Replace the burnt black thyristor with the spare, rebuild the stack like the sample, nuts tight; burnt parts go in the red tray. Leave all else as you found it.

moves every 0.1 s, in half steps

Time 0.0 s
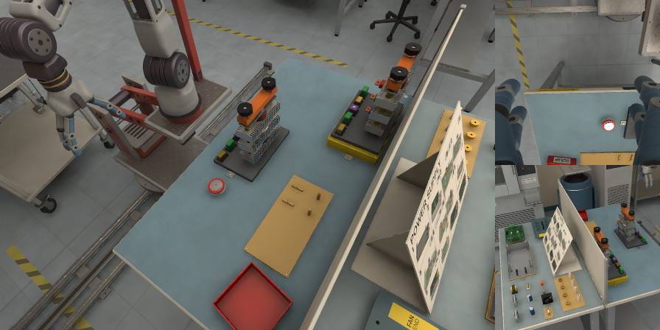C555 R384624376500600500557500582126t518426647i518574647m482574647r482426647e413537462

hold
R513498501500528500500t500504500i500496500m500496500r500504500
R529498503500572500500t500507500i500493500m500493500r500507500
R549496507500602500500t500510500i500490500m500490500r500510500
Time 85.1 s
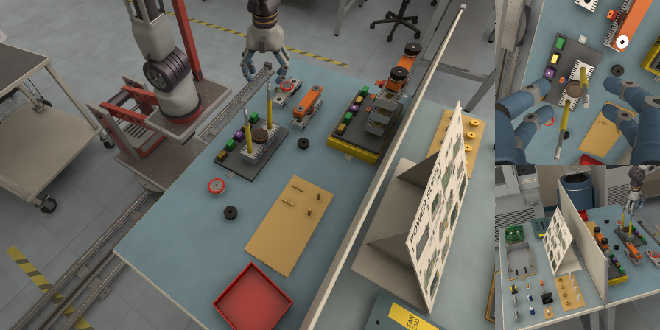C555 R498620412499600502599502485060t518462647i518538647m482538646r482462646e420537459

R460474396495484496500
R471504426496490499500
R485536457498494499500
R496570483
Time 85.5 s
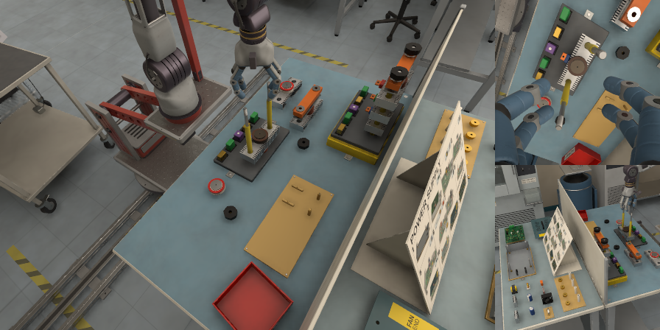C555 R492622399500600501600500492060t518462647i518538647m482538646r482462646e421537457

R500590496
R500602500
R500604500
R500604500
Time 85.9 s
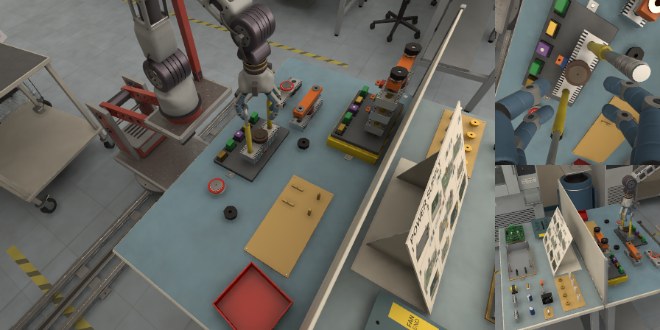C555 R492643399500600500600500492060t518462647i518538647m482538646r482462646e426538452

R500602500
R500598500
R500590500
R500570500
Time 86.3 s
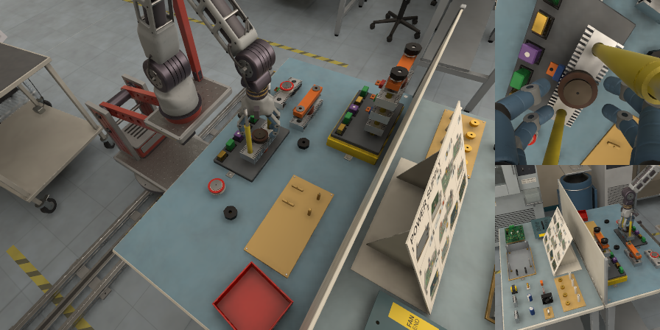C555 R492662399500600500600500492060t518462647i518538647m482538646r482462646e434540446

R500546500498500499500t500502500i500498500m500498500r500502500
R500524500t500505500i500495500m500495500r500505500
Rt500509500i500491500m500491500r500509500
R500502500t500511500i500489500m500489500r500511500
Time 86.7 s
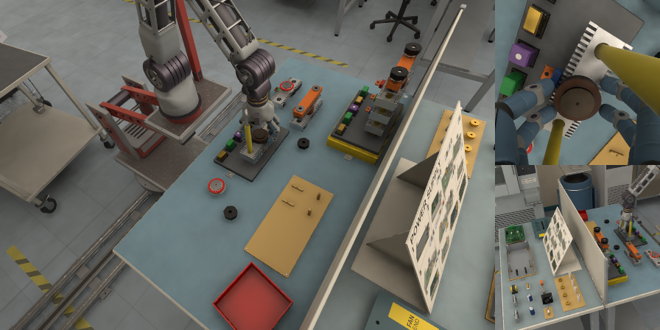C555 R492667399500600500600500492049t518468647i518533647m482533646r482467646e438541443

Rt500511500i500488500m500488500r500512500
Rt500504499i500494499m500495499r500505499
Rt500510496i500485495m500486496r500514496
R500498500t500517494i500475491m500476492r500523492
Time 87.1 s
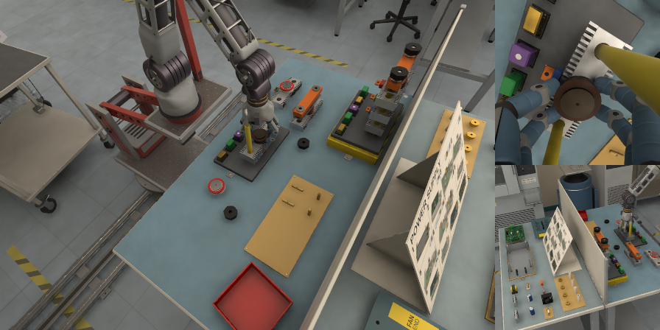C555 R492667399500600500600500492037t518473646i518526646m482526646r482474646e438541443

R500490500t500520493i500472489m500473490r500526490
R500474500t500521493i500471488m500472489r500528489
R500442500t500521492i500470488m500472488r500529488
R500408500t500519493i500473489m500475490r500526490
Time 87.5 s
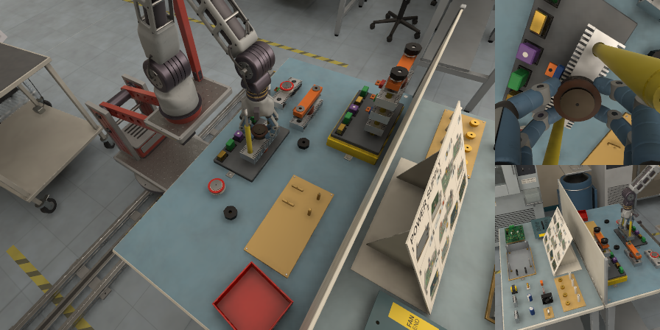C555 R492659399500600500600500492035t519475646i518525646m482525645r482475645e435540446

R500384500t499521492i500470487m500472488r500529488
R500374500i500470488
R500366500
R500360500
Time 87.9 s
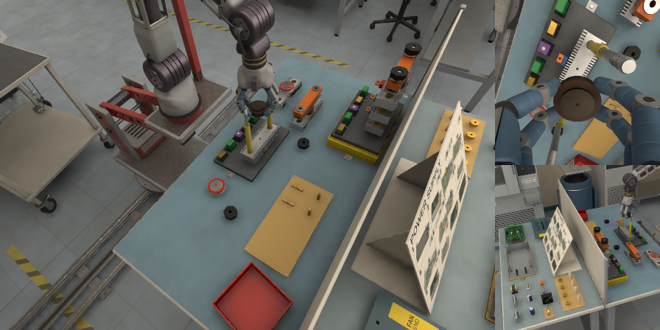C555 R492637399500600499600500492035t519475646i518525646m482525645r482475645e424538454

R500366500
R501382498
R501422487
R497462469500498500500
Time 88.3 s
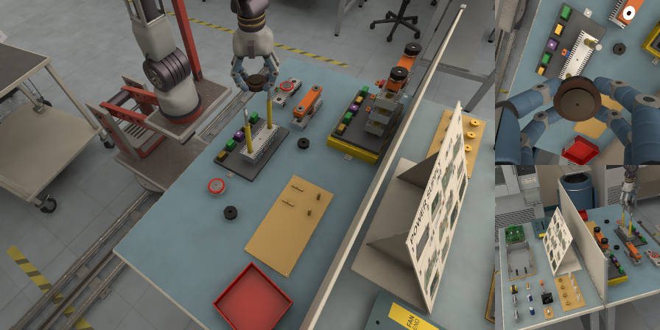C555 R492612397500600499600500492035t519475646i518525646m482525645r482475645e420537457

R494504433502494501500
R490530401500490500500
R488550379500488500500
R486554374498484499500
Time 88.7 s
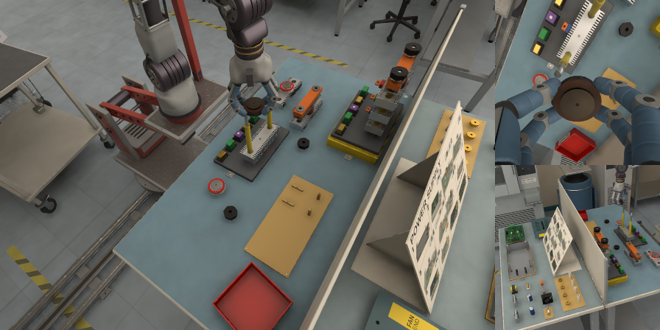C555 R490619377500600500600500499035t519475646i518525646m482525645r482475645e427539448

R488560368500482500500
R486558369497480501500
R486560369497478501500
R487560372498476499500
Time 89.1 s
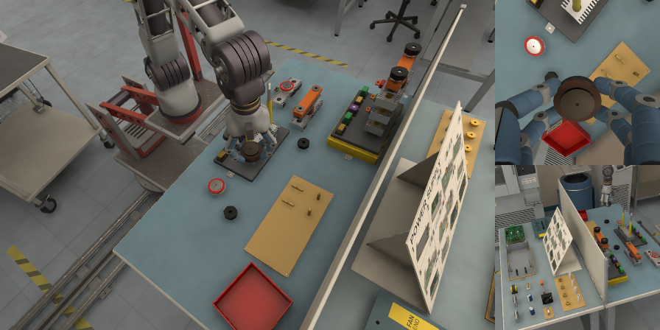C555 R487631351500600500599500514035t519475646i518525646m482525645r482475645e436544430

R487564370498474499500
R487562370498474499500
R487562372497474501500
R489564373498476499500
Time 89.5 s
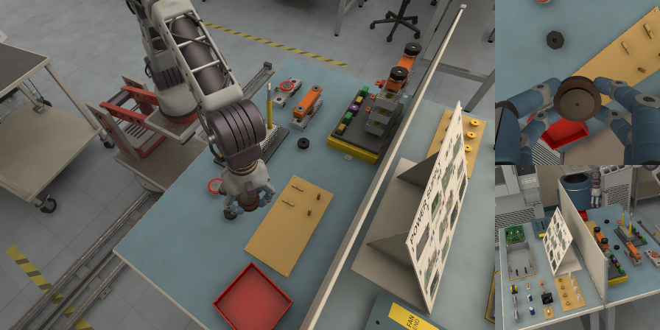C555 R484644324500600500595500531035t519475646i518525646m482525645r482475645e442556409

R489564373498478499500
R487566372498478499500
R489566373497480501500
R490566375497484501500
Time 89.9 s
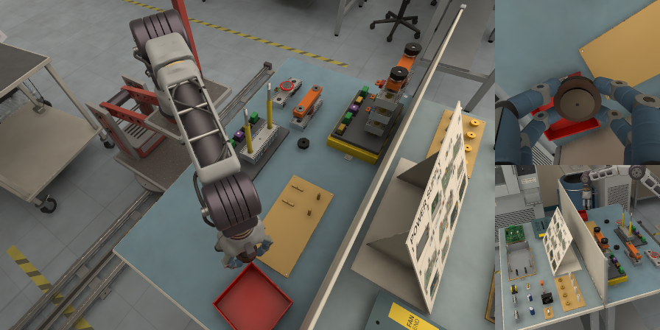C555 R481657299500600500590500544035t519475646i518525646m482525645r482475645e446575387

R490566384498488499500
R489562399498490499500
R494550433
R498538467500496500500
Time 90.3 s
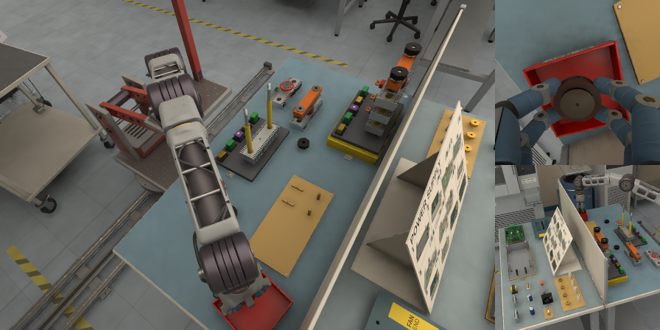C555 R479669281500600500587500550035t519475646i518525646m482525645r482475645e448601371

R500516489
hold
hold
hold
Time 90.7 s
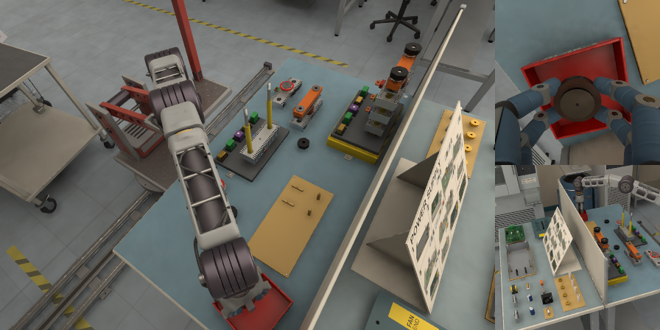C555 R479670280500600500586500550035t519475646i518525646m482525645r482475645e448605369

R500512500498500499500
R500526500
R500542500
R500550500t500516495i501477492m501478492r501522492
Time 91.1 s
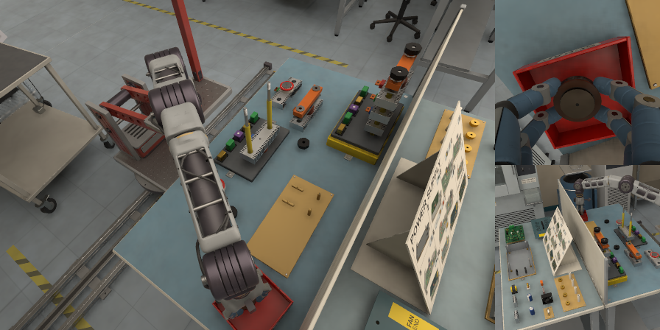C555 R479677280500600500586500550035t519475646i518525646m482525645r482475645e448604370

R499544502t500505499i500492498m500492498r500508498
R500528500t500499500i500500501m500500501r500500501
R500512500i500501500m500501500r500499500
R500506500
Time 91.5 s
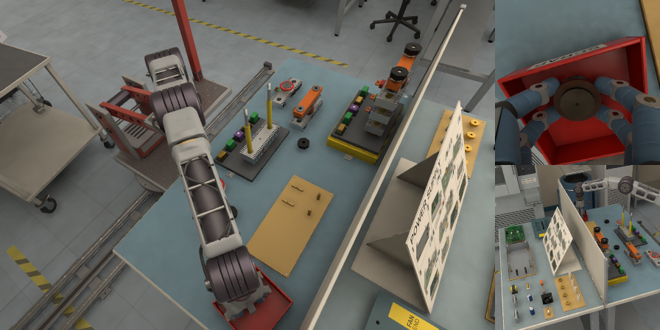C555 R479682280500600500586500550039t519473646i518528647m482527646r482473646e448606369

Rt500500499i500500499m500500499r500500499
Rt500498499i500502499m500502499r500498499
Rt500493500i500507500m500507500r500493500
Rt499490500i500509500m500510500r500491500
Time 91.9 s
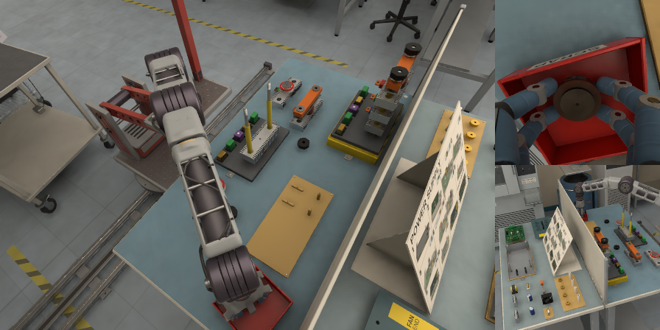C555 R479682280500600500586500550047t519469646i518531646m482530646r482469646e448606369

Rt499493501m500508501r500493501
Rt500497501i500503501m500504501
R500496500t500501501r500499501
R500480500m500499500
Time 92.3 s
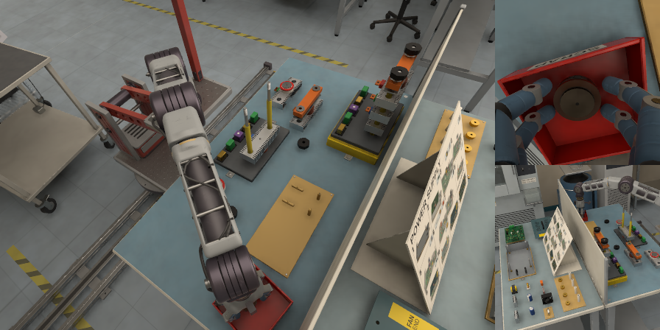C555 R479682280500600500586500550056t519464647i518536647m482536647r482464647e448606369

R500460500
R499446504
R497444512500502500500t500498500i500501500m500501500r500499500
R490456537500510500500t500497500i500502500m500503500r500498500
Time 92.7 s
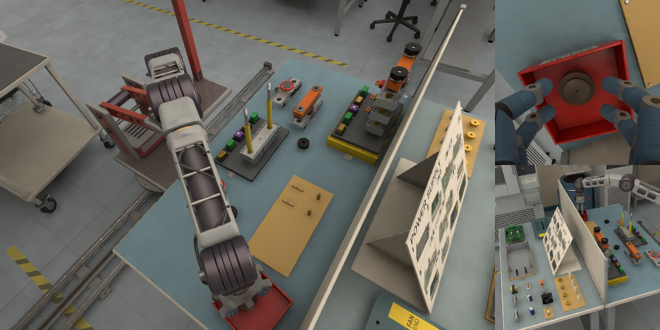C555 R478671282500600499587500549056t518464647i518536647m482536646r482464647e447601371

R481476563500516500500
R473486588500522500500m500502500r500498500
R469492608502528501500
R464492623502538501500
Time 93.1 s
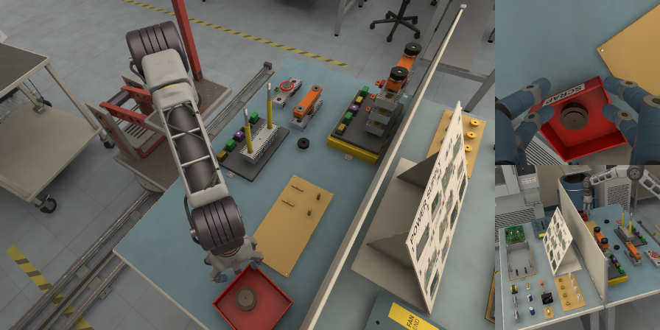C555 R473669301500600499594500533060t518462647i518538647m482538646r482462647e443578383

R460494633502544501500
R460496637502550501500
R459500639502552501500
R459500639502550501500
